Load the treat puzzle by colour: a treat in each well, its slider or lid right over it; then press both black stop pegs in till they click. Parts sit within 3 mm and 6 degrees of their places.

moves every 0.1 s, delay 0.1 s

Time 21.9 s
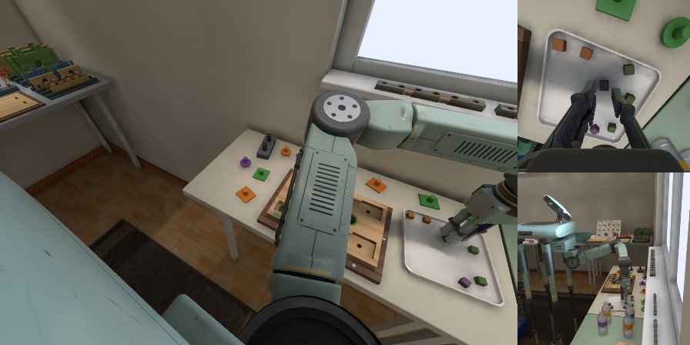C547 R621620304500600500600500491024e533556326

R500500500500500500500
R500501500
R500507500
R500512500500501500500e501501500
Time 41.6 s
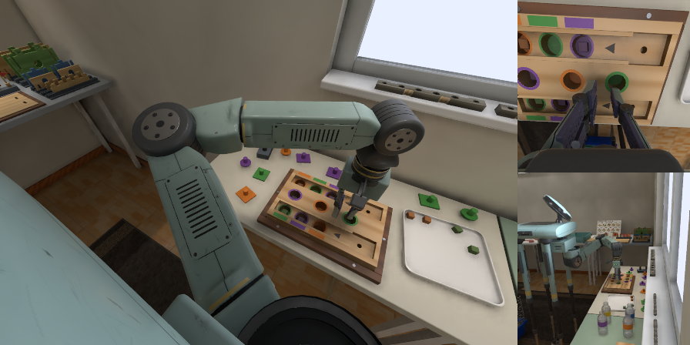C547 R556612318499600500587501451021e466556320

R551500488e552492517
R551500487e553493513
R552500487
R553500487
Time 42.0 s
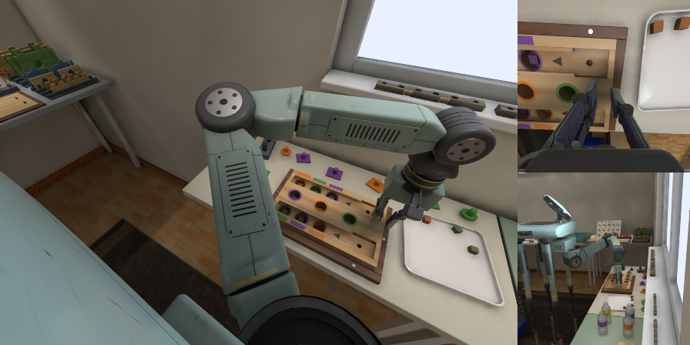C547 R578612312499600500587501452021e490551327

R551500487
R552500487
R551500488
R553500487
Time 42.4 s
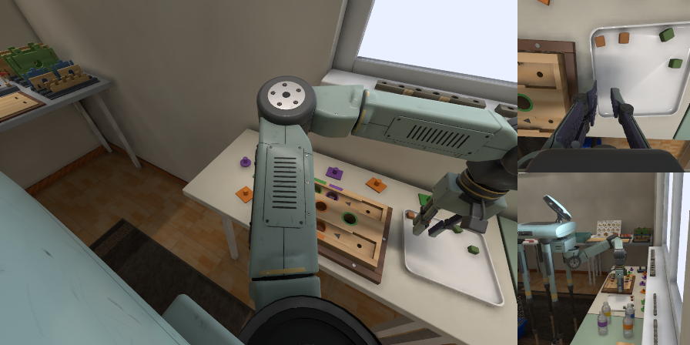C547 R601612305499600500587501452021e514551328

R551501487
R550505487
R545510489500499499500
R529517493
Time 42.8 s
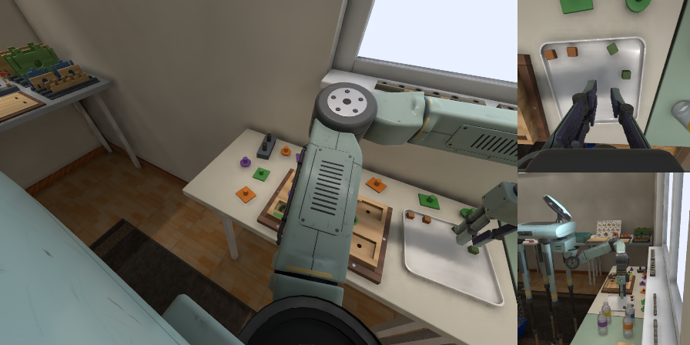C547 R623613299499600500587501451021e537552324

R513520498500500499500
R503513501
R500505501
hold
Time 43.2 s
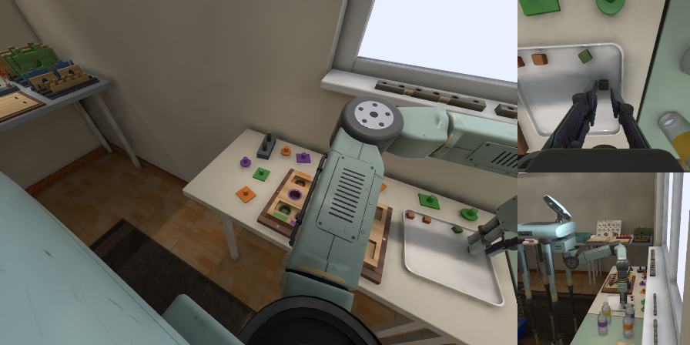C547 R632620297500600500588500452021e545556322

hold
R500507501
R501513501500501500500
R501511500
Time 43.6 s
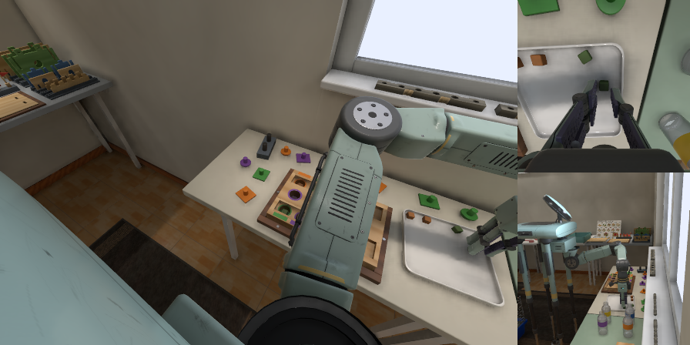C547 R631621297500600500588500452021e545557322

R500505500500500500492
R500502500
R500502501
hold
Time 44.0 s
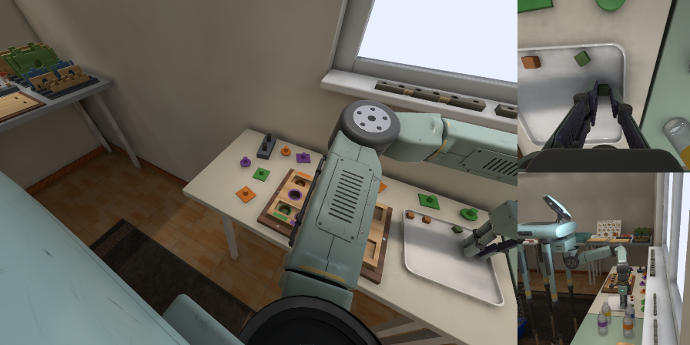C547 R632624297500600500587500451016e545558323

hold
hold
R500495500
R500487500
R498475501
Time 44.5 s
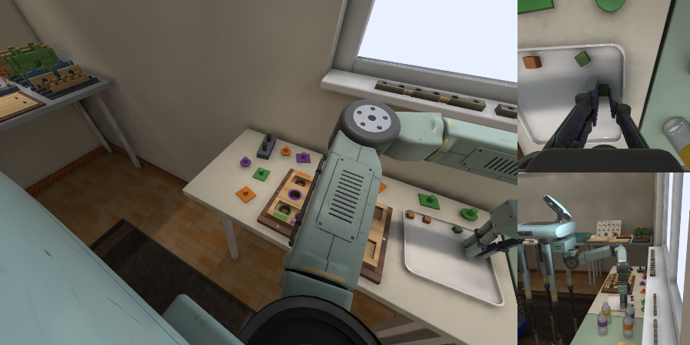C547 R632623297500600500587500451015e545558322

R495467502
R486462507
R476462512
R464472518500501500500
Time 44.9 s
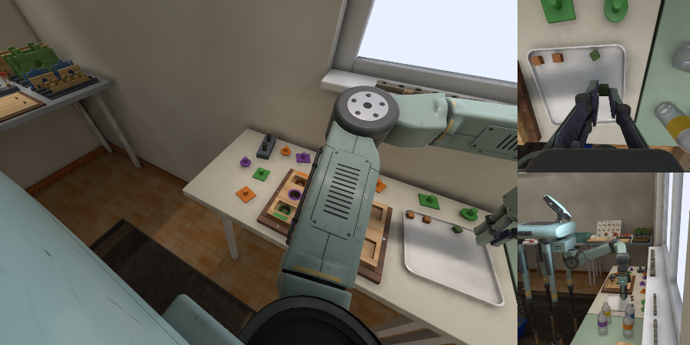C547 R627608299500600500587500452015e541552322

R456485521500502500500
R453495523
R453499523499501501500e452498507
R453501523
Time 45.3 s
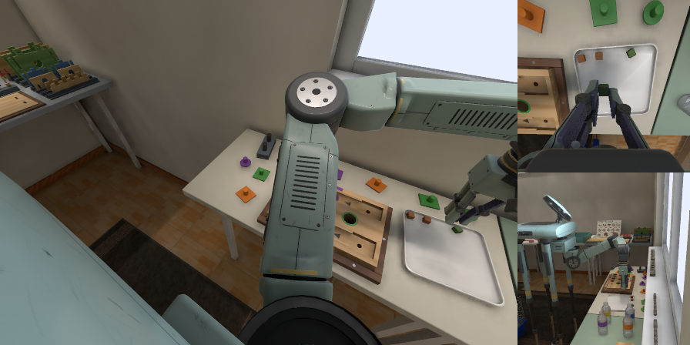C547 R609602309501600500587500450015e523548326

R452501524500501501500
R453501523500502501500
R453500523
R452500524500501501500
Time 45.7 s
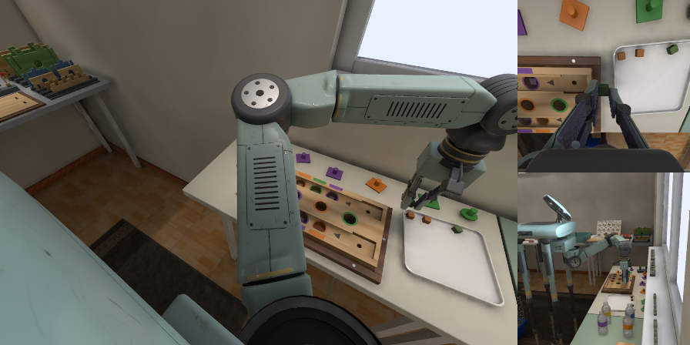C547 R588602319500600500585500448015e501549328

R453500523
R453501523500501501500
R453500523
R453500523500501501500e459506485
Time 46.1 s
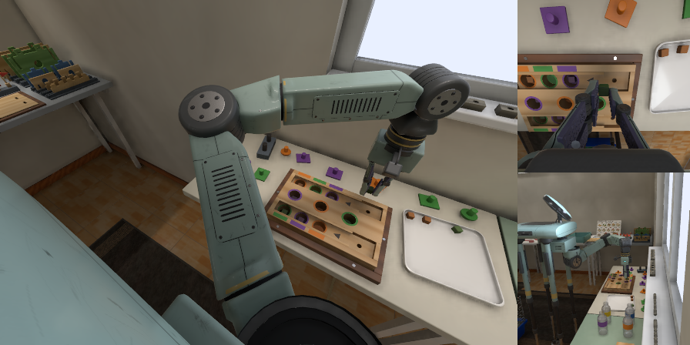C547 R568602330500600500585500447015e481553325

R454502523500501500500e462506483
R454508523500502501500
R459515520
R472525513
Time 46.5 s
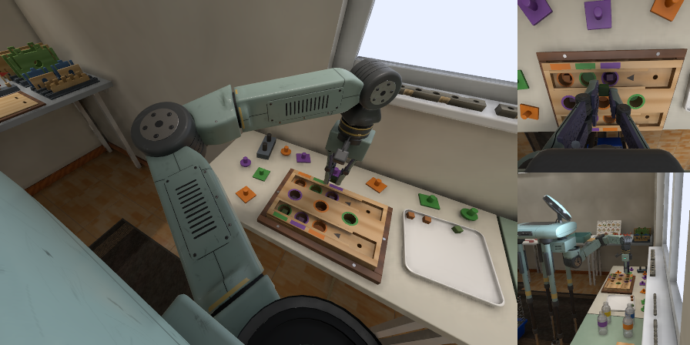C547 R548605340500600500584500445015e463556318

R485531507
R494527503
R499517501
R501508500
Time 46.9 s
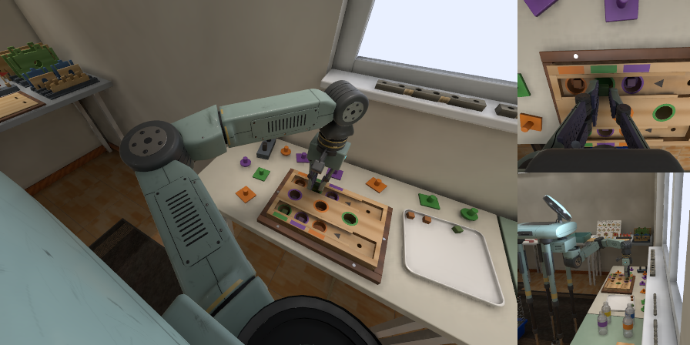C547 R542616343499600500584501445015e457563316

hold
R500500500
hold
R500500500500500500509
hold
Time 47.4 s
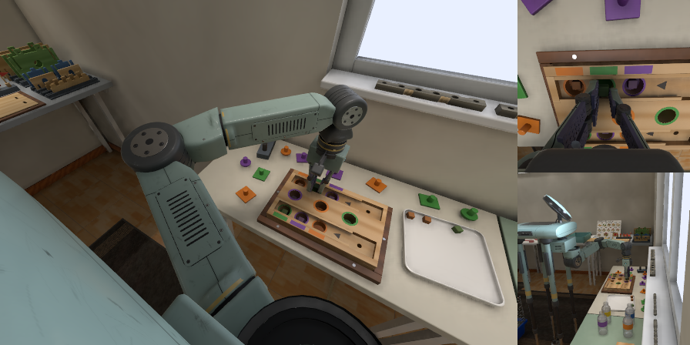C547 R542617343499600500584501445015e457564316

hold
hold
hold
hold
R501493499
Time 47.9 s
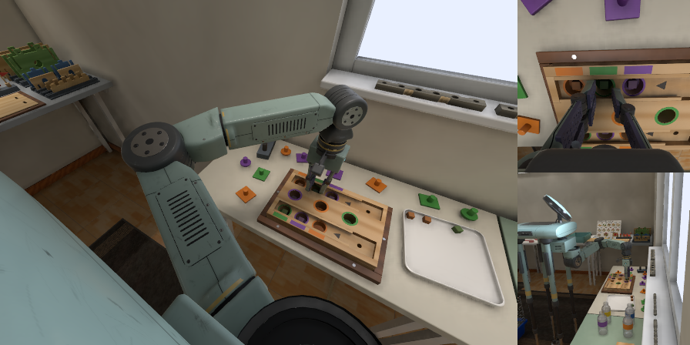C547 R542617343499600500584501445024e457564316

R505487498501500499500
R520488494502499499500
R536493490503499498500
R545497487504499497500
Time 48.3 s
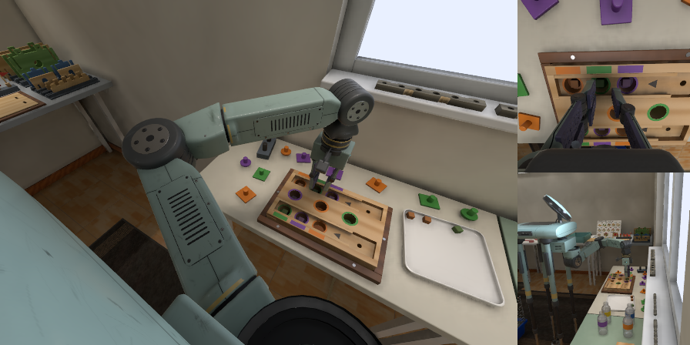C547 R546613342500600502584501446024e459562318

R548499486504499497500
R549500485504498497500
R549500486504498497500
R549500486504499497500
